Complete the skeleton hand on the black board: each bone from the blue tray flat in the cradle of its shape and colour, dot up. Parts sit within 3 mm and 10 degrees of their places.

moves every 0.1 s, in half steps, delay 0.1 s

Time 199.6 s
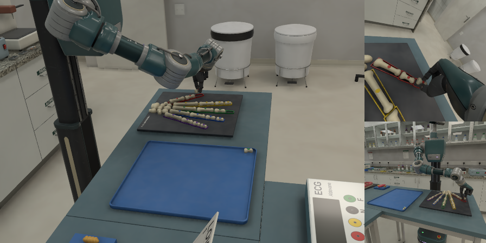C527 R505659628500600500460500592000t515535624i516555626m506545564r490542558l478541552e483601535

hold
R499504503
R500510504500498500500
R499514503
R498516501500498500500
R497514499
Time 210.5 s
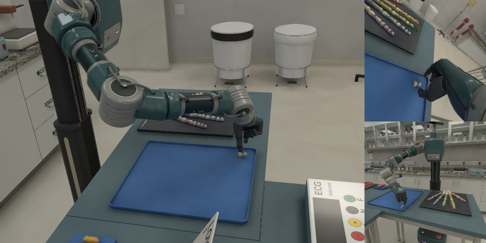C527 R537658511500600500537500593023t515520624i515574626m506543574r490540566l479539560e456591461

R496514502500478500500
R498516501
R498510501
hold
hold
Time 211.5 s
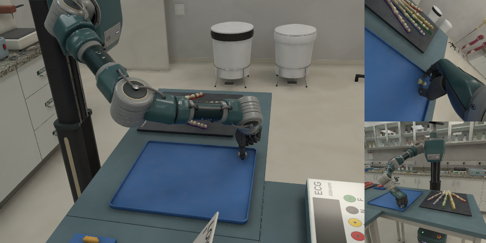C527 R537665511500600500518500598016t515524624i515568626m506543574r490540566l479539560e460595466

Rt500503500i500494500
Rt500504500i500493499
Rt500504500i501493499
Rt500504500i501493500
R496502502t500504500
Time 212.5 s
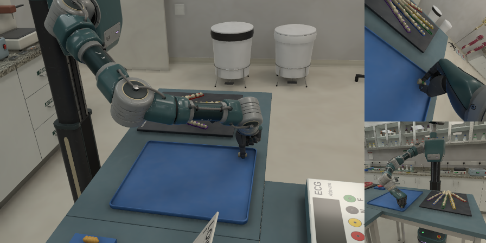C527 R537665511500600500518500598001t515533625i516555626m506543574r490540566l479539560e460596467

Rt500507498i501493497m500500497r500500497l500500497
Rt501507498
R496500502t500509498i501491498m500500497r500500497
R496486502t501508498m500500497r500500497l501501498
R498470505m500500497l501501498
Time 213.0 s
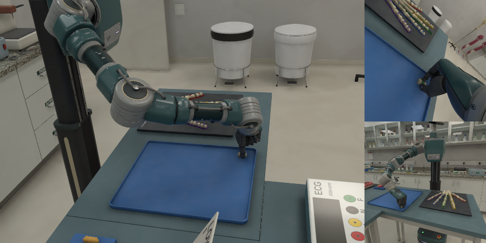C527 R537665511500600500518500598000t515534624i516554626m506543571r490540563l479539557e460596466

R499460522497502499500m500500497r500500497l501501498
R497462546m500500497r500501498l500500498e509484496
R492468578500504500500e516490506
R493474604500504500500m500501498r500501498l500501498e524498520
R492482622500506500500e530504532
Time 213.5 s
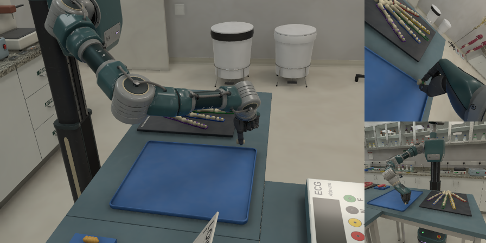C527 R536657522500600499520501598000t515534625i516553626m506544566r490541559l479540554e461592465

R493488629500506500500e534508541
R491494629500506500500e538510549
R491498629500506500500e539512557
R491500629500506500500e540512563
R490502628502506499500e541512569
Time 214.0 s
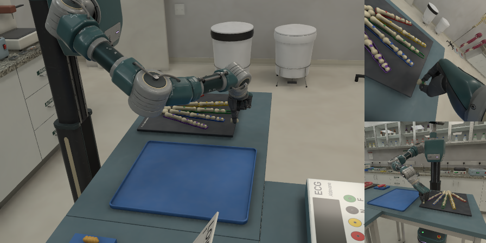C527 R535655555500600499525501597000t515534625i516553626m506544565r490541558l479541552e471594476

R492502622
R493504613500504500500
R493504589499504498500
R493506561499504498500
R496510530
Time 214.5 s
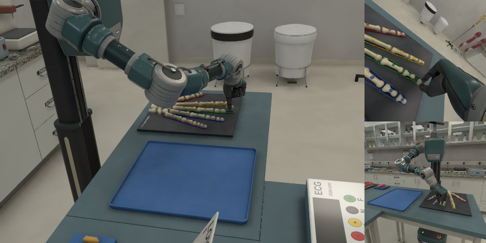C527 R534656582500600499529501596000t515534625i516553626m506544565r490541558l479541552e480597494

R498514510
R498512501
hold
hold
hold
R502502504
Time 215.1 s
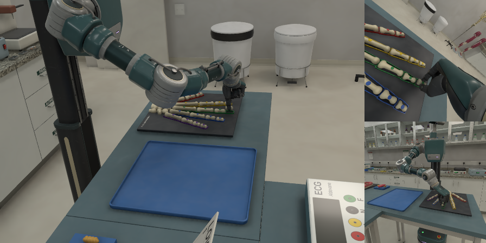C527 R534659584500600499529501596000t515534625i516553626m506544565r490541558l479541552e480598497

R505508506
R503512505
R500514504
R499512503
R497510503
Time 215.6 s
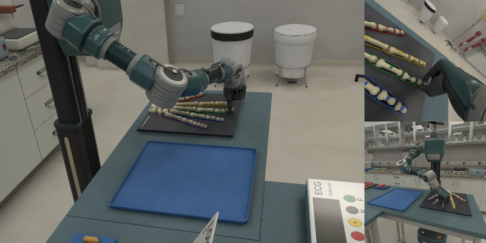C527 R535661585500600499529501596000t515534625i516553626m506544565r490541558l479541552e480599498

hold
hold
hold
Rt501505499i500497499
R498500501500498500500t499500500i500501500
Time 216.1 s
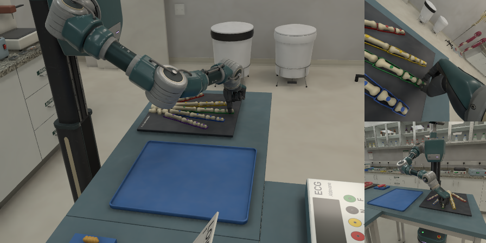C527 R535662585500600499529501596000t515533625i516553626m506544565r490541558l479541552e480600499

Rt500499500
Rt500499499i500502500
Rt500499499i499504500
R498496501t500498500i499505501
R498482501t500493500i498516499m500499503r500500502l500499502
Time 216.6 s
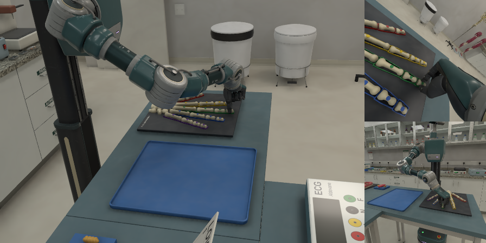C527 R535662585500600499528501596003t515530625i517552626m506544565r490541558l479541552e480600499

R497462499500502500500t500488500i498526499m500499505r500499504l500499504
R487426486500510500500t500485500i499522498m500500503
R472400467502520499500t500484499i500517499m500500502l500500503e495460432
R451398441502534499500t500483500i500513500m500500505r500500502
R431420422501544502500t500485500i500513501r500500502l500500502
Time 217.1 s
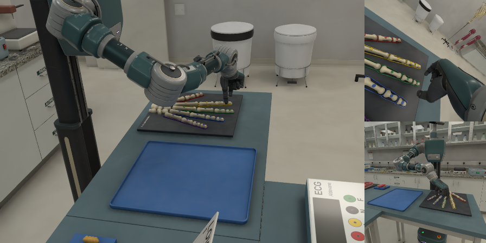C527 R533649582500600500535500594031t515515625i515578625m506544569r490540562l478540556e480595491

R425454413499550503500t500491500i500509500r500500502
R428482416499550503500t500498500r500500502
R442494436499540503500r500500502l501499501
R461492458498526501500r500500502
R480494481498514501500
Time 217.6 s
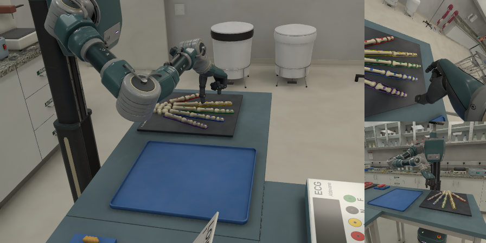C527 R514636560500600501570499571050t515502625i515590625m506544574r490540565l479540559e465593469

hold
hold
hold
hold
hold
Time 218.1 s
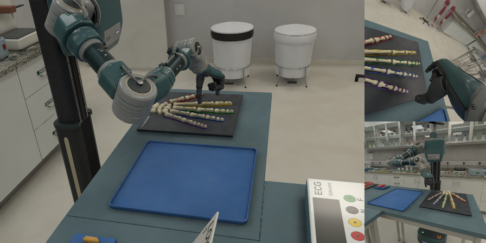C527 R513636559500600500573500568050t514502625i515591625m506544574r490540566l479539559e462593466

hold
R499500503
hold
hold
hold
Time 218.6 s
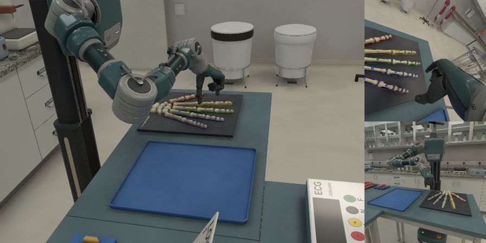C527 R513636559500600500573500568050t514502625i515591625m506544574r490540566l479539559e462593466

done
